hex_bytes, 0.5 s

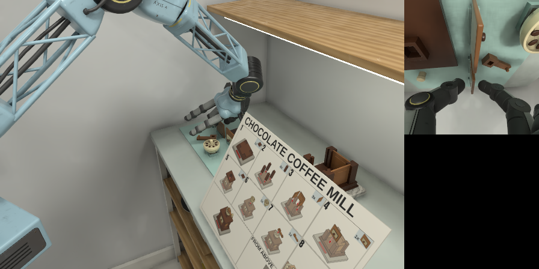R 28 569 1007, -29 81 51, -92 -9 -37, 23, tips 0 -24 176, 30 124 157, 0 22 178, -30 125 157. Base. Camera 1438, -4 52 85, 100 8 0

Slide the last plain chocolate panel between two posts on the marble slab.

8047FB80F800800800E9E8008418018008008008007C5801800800800800800800
